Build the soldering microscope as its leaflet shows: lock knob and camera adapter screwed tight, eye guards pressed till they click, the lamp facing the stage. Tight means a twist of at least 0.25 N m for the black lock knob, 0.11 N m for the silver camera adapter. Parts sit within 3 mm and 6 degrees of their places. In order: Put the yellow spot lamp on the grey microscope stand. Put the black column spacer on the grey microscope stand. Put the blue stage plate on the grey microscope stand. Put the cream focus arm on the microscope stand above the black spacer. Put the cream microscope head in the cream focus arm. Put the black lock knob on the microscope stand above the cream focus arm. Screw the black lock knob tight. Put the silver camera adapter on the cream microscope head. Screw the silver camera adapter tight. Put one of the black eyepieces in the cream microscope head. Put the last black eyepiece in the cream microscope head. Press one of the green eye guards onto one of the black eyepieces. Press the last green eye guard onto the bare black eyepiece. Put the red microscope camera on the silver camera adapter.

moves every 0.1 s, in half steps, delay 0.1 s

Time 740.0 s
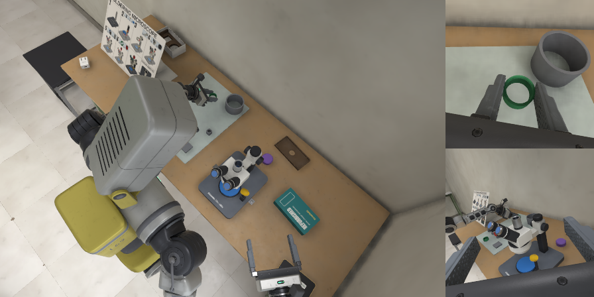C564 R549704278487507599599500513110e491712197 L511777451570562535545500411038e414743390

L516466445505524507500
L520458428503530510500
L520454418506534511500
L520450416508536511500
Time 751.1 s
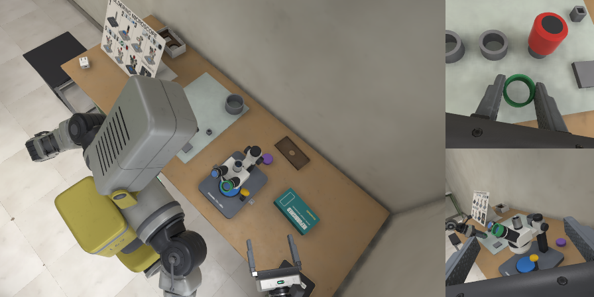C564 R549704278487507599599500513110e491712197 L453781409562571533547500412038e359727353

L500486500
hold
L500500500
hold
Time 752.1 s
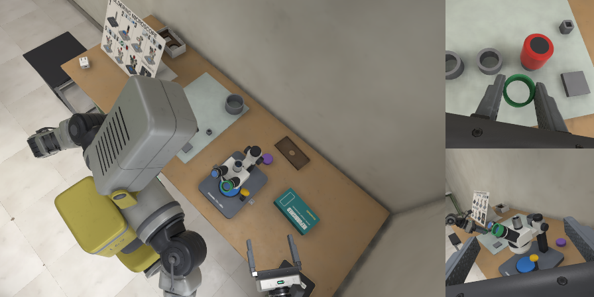C564 R549704278487507599599500513110e491712197 L460773410563572530542501409038e362730360

L585446516503522508500
L593452514503524508500
L597460512505526507500
L600464507505530507500
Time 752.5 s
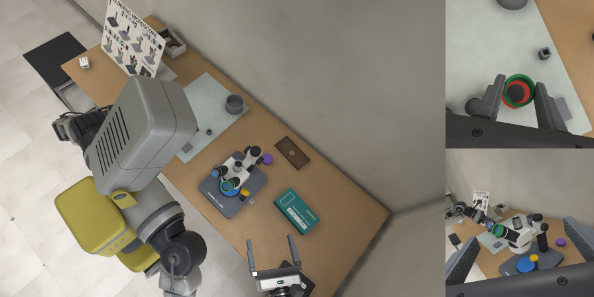C564 R549704278487507599599500513110e491712197 L480763413563575521525506403038e378735382

L602464505507532507500
L602464503507534509500
L597464498509534507500
L592462492509534507500
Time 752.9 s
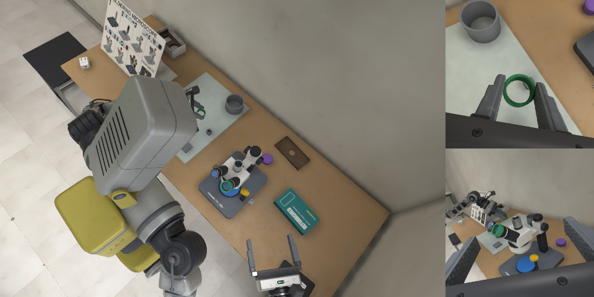C564 R549704278487507599599500513110e491712197 L502755414561579510499513401038e401735397

L585460485509534507500
L578460480511536506500
L567462474511536504500
L558462469511534504500
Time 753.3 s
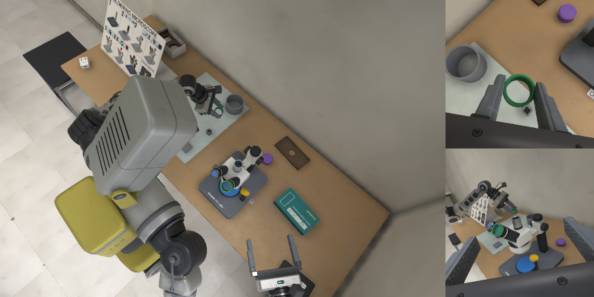C564 R549704278487507599599500513110e491712197 L519747409558581499472520406038e422731403

L551462462510534502500
L544462457512534502500e559482503
L533462453512534502500
L527462448512534502500
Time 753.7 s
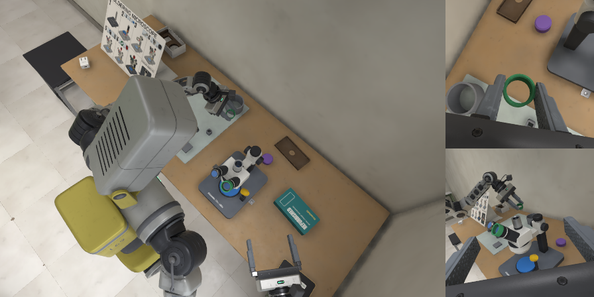C564 R549704278487507599599500513110e491712197 L529738400555583492448527419038e435727405

L517464441512536500500
L510464434512536500500
L501462427512534498500
L495462424512534498500
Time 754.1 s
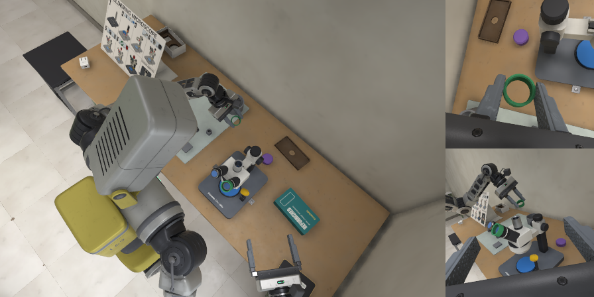C564 R549704278487507599599500513110e491712197 L531730386552584486429534439038e443722405

L486462417512534498500
L479462412512534496500e529492490
L470462407510534497500e528496488
L463464404510534497500e529488492
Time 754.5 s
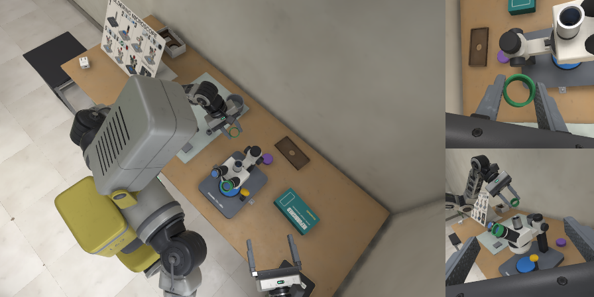C564 R549704278487507599599500513110e491712197 L527722366550584480417541463038e449720403

L462466405509532495500e527470504
L458468405509532495500e526456512
L452478406507530495500e526460508
L450492406505528495500
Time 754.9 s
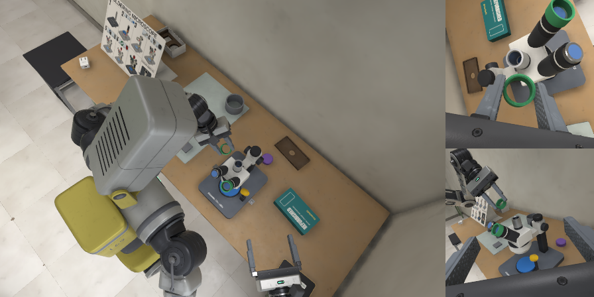C564 R549704278487507599599500513110e491712197 L517715345548584475412546487038e455712405

L451514412505524495500
L457532426505520495500
L475536455503514495500
L493532483502508498500
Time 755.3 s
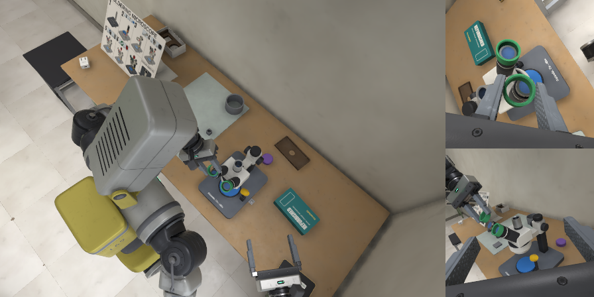C564 R549704278487507599599500513110e491712197 L508721330547583471413550502038e458715401

L502520498500504500500
hold
hold
hold
L502506502
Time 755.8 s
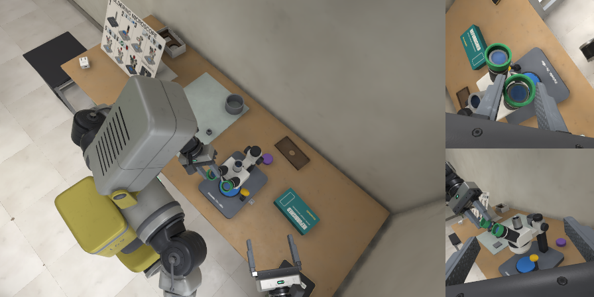C564 R549704278487507599599500513110e491712197 L508723330547583470414550504038e457716401

L505514505500502500500
L505518507
L507516509
L507512509
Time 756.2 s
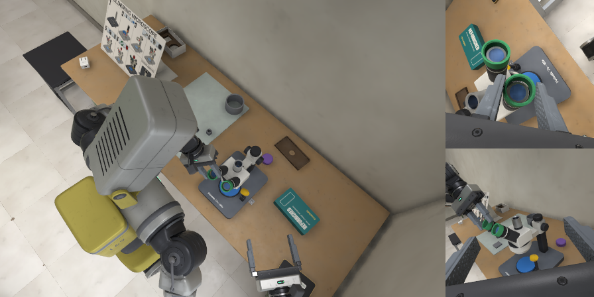C564 R549704278487507599599500513110e491712197 L510726331547583470414550504038e454718402

L507510507
L505508505
hold
hold
L505508503502498502519
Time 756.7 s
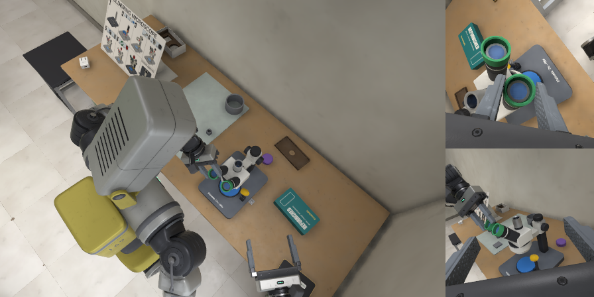C564 R549704278487507599599500513110e491712197 L510727331547583470414550504038e453718402

hold
hold
hold
L500498500
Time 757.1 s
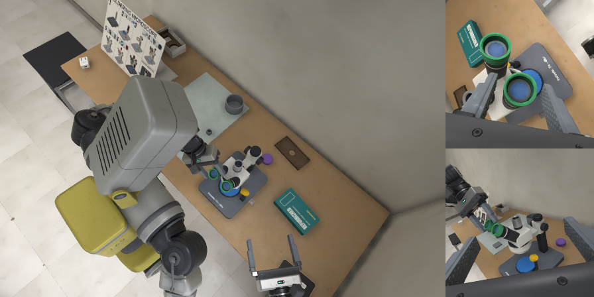C564 R549704278487507599599500513110e491712197 L511728332546584471413549504057e454718402

hold
hold
hold
L489484496
L481464493
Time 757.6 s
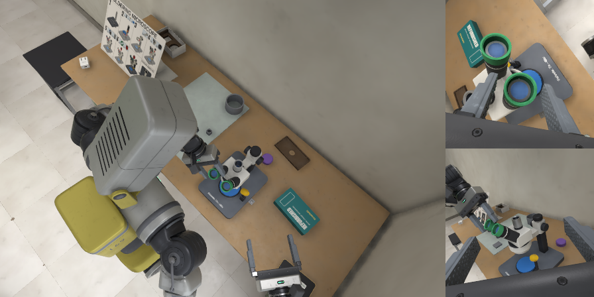C564 R549704278487507599599500513110e491712197 L510727332546584471413549504057e454718402

L482448503496496501500
L489440518492488503500e513478504
L508452543489478506500
L528472565485472508500
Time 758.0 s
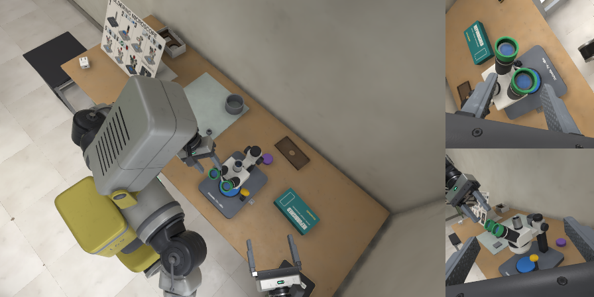C564 R549704278487507599599500513110e491712197 L508715336547583471412548493057e456713403

L536500576483470507500
L533524574482468505525
L529546571484468504500
L524560567484468504500
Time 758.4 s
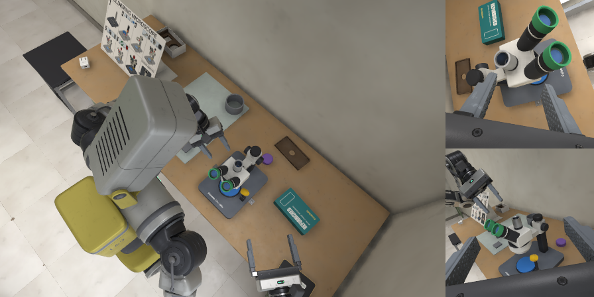C564 R549704278487507599599500513110e491712197 L515718350550582471414542470075e449715407

L518562566486466502500
L514560565486466502500
L507556562486466502500
L503552560486466500500
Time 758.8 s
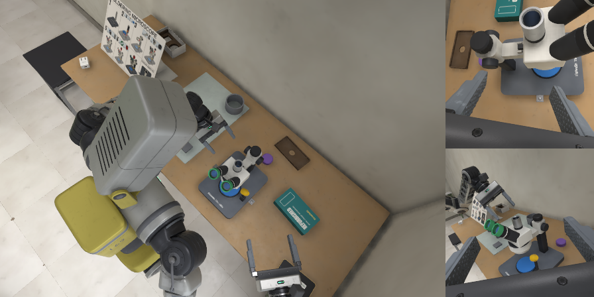C564 R549704278487507599599500513110e491712197 L519733366555580476426534442082e432724407

L499546559488466500500e448526490
L494544557488466500500
L490542554488466500500
L484540553488466500500
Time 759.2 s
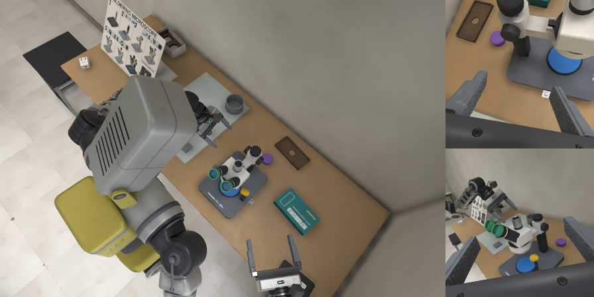C564 R549704278487507599599500513110e491712197 L518743379561578483444527422082e420729405

L479536552490464499500
L475532550490464499500
L471530547490466499500
L464530544490466499500
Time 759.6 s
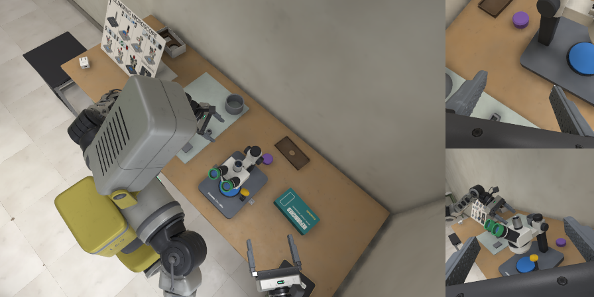C564 R549704278487507599599500513110e491712197 L513749389564577492464520409082e412730404

L460526542492464499500
L456524543492464499500
L450524542492466501500
L445524539490466501500
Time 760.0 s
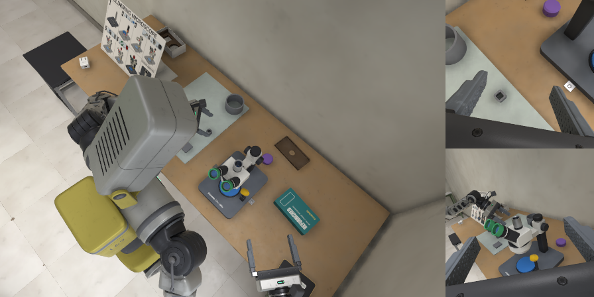C564 R549704278487507599599500513110e491712197 L502756399564576506493513401082e397730401

L441522535490464499500
L436520534492464499500
L430520533492466501500
L427520529490466501500
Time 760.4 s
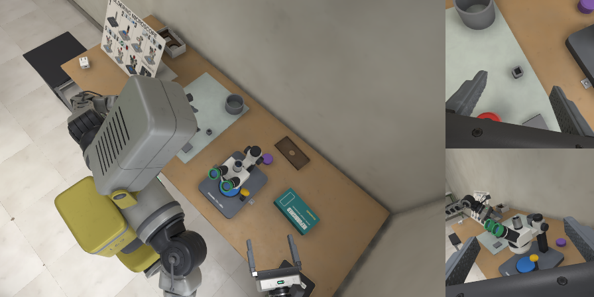C564 R549704278487507599599500513110e491712197 L488760407561577517520506402082e383726397

L427522527490466499500
L431526524492470501500
L456532517496480501500
L483534509498490500500
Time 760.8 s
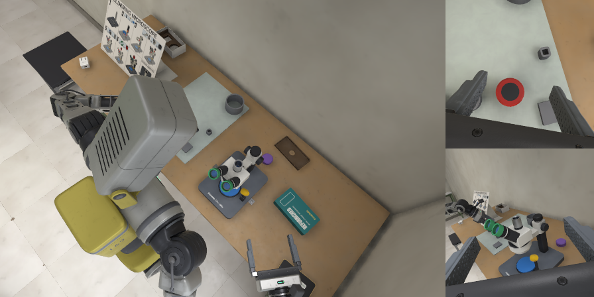C564 R549704278487507599599500513110e491712197 L474766412557579525541500409082e371720392

L495522505
hold
L500502500
hold
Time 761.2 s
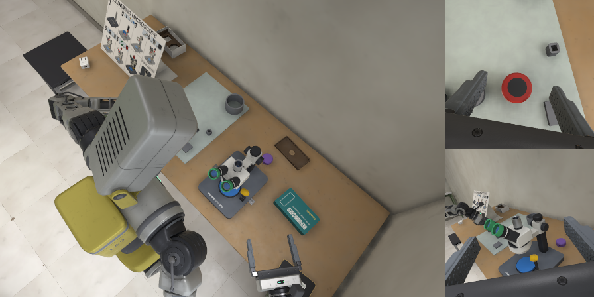C564 R549704278487507599599500513110e491712197 L474769413556579525542499409082e371721391

L500502500
L502516502
L504534501
L507546503
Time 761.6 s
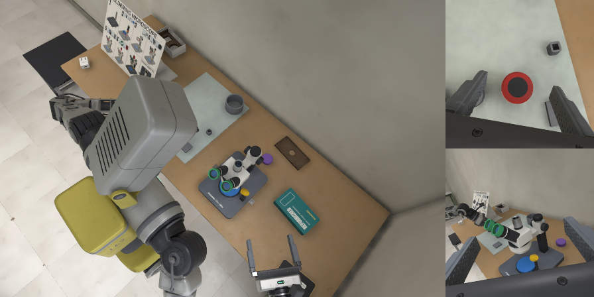C564 R549704278487507599599500513110e491712197 L474772413556579525542500409082e372722390

L507552503
L506544501502500502500
L504530501
L502516500500500500500
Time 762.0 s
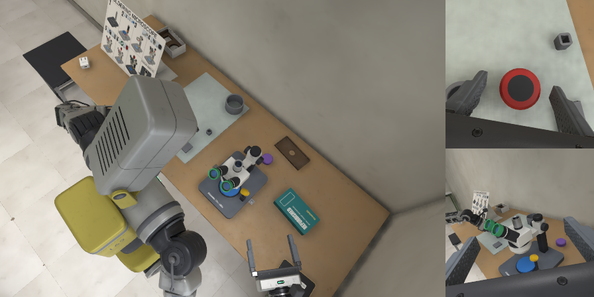C564 R549704278487507599599500513110e491712197 L476782413555579526542501409082e375729386

hold
hold
L500498500500500500460
L500498500500500500460
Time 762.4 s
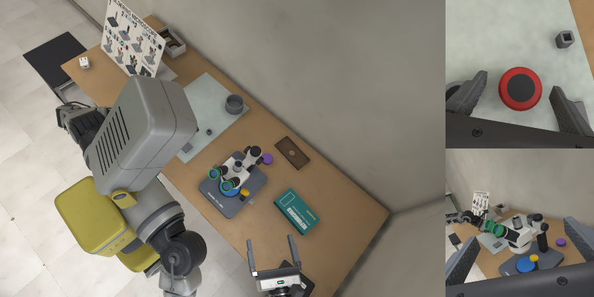C564 R549704278487507599599500513110e491712197 L476783413556579526542500409067e375729386

L500500502500500500460
L500500500500500500490
L500500500500500500490
L500500500500500500490
L500498500
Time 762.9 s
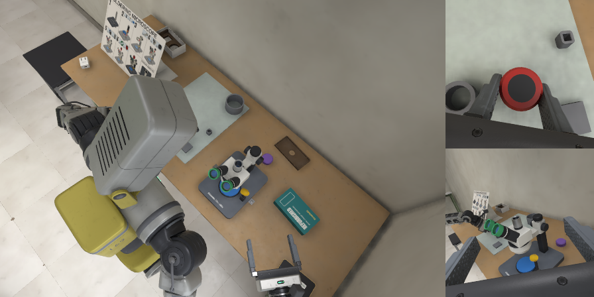C564 R549704278487507599599500513110e491712197 L476783413556579526542500409047e375729386

L500488502
L500474502
L500458500
L500450498
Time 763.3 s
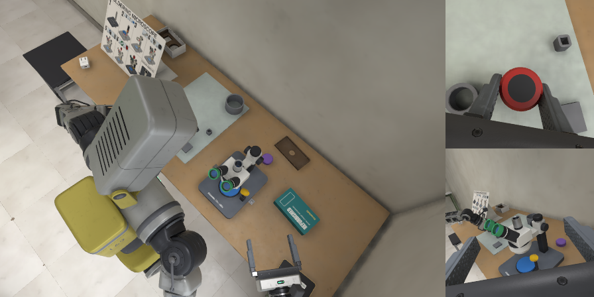C564 R549704278487507599599500513110e491712197 L476777413556579526542500409047e374727388

L500456500
L502468500
L500484500
L500494500
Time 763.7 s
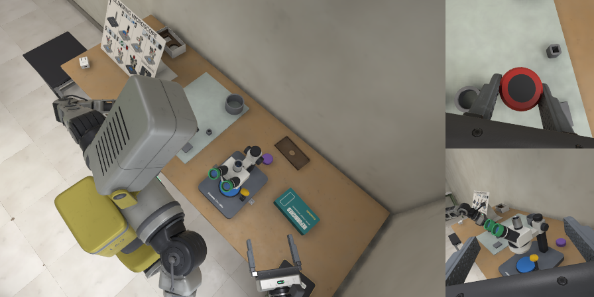C564 R549704278487507599599500513110e491712197 L476770413556579526542500409047e373724390

hold
hold
L517490493500504500500
L536478486500506500500
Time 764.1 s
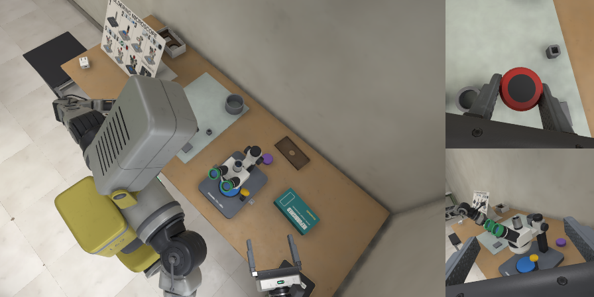C564 R549704278487507599599500513110e491712197 L477769413556579525541500409047e375725391

L556466480500510500500
L571456471500516500500
L580446464500518500500
L581444460500518498500
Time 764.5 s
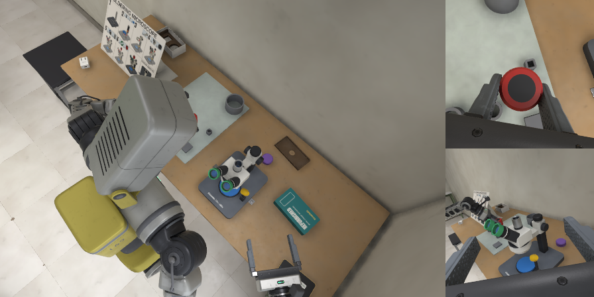C564 R549704278487507599599500513110e491712197 L492760407558579520531501405047e389732395

L578442454500518498500
L575442450500520500500
L571442445500520500500
L566442442500520498500
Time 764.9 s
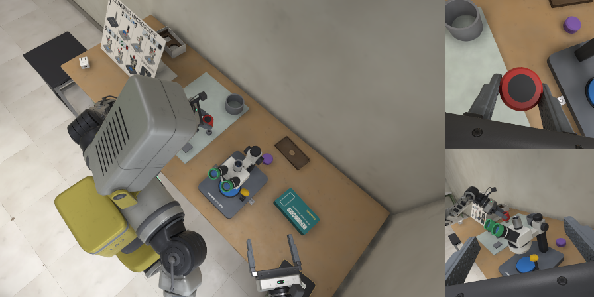C564 R549704278487507599599500513110e491712197 L508747396560579511517501401047e411735399

L561440436500520498500
L558440431500520500500
L554440427500518500500
L547442424500518500500
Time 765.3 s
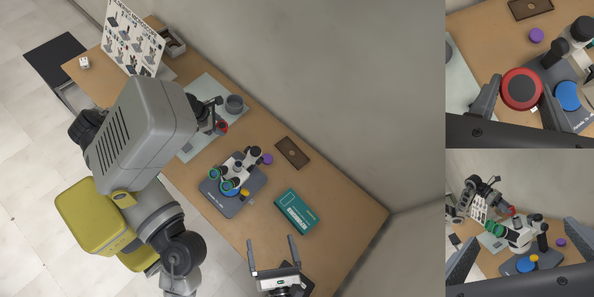C564 R549704278487507599599500513110e491712197 L521734381561579502502501400047e432733400

L541442419500520498500
L536442418500520498500e581460498
L532442414500520500500e576444507
L525446411500518500500e573442501
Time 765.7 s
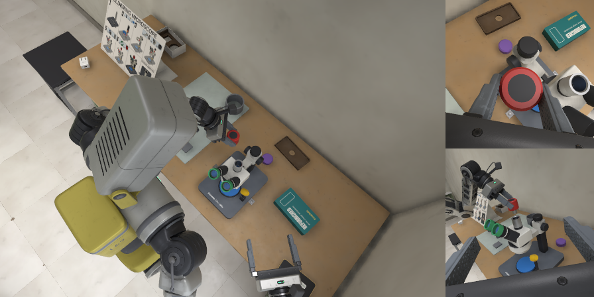C564 R549704278487507599599500513110e491712197 L529721362561579493487501401047e451724399

L521456410500518498500
L518468414500518498500e558466479
L511492440498512500500e531472493
L505510469498506500500e508490501
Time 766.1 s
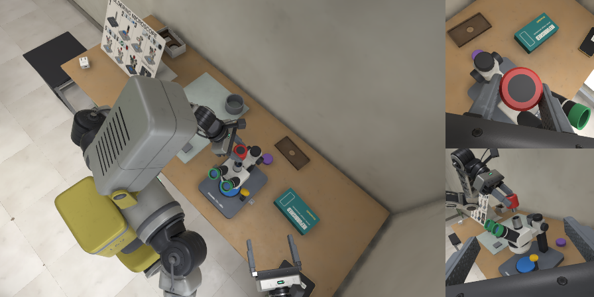C564 R549704278487507599599500513110e491712197 L533715345560579486476502403047e463716396

L501512490
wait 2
L500500500
L500502500
L500510500502500500500
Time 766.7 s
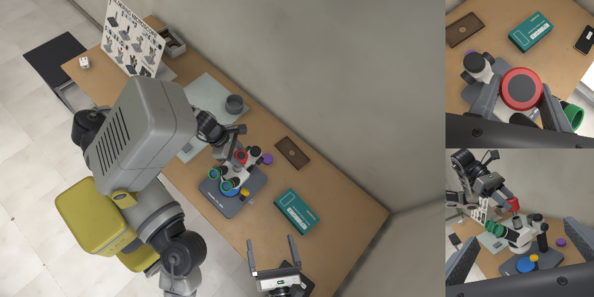C564 R549704278487507599599500513110e491712197 L533717344560578485475501403047e463717396

L498516500502502500500
L498520500
L500520500
L500518500
